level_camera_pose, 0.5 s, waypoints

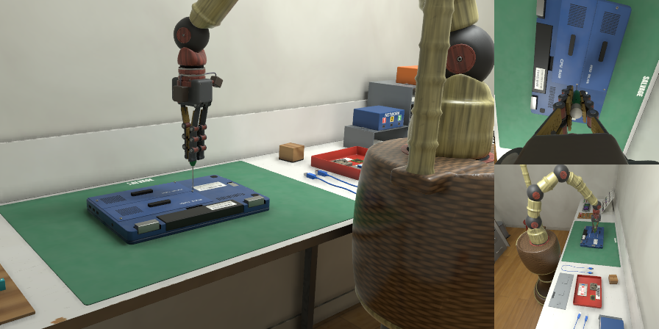R -126 312 1222, 0 100 0, -77 0 64, 13. Base. Camera 448, 1 27 96, 100 -2 0
R468578556500600500423500564013 B500500500

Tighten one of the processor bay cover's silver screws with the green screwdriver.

R468579556500600500527500596001
